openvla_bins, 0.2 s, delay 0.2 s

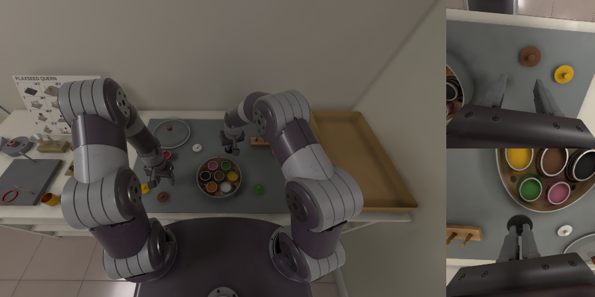R 31 -10 815, -6 42 91, -95 25 -17, 12. L -247 140 758, 0 64 77, -99 -9 7, 53. Base. Head 0 55. Camera 791, 0 -57 -82

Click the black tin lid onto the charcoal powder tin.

100 151 113 129 121 119 1 96 129 132 126 127 127 143 128 128 128 128 128
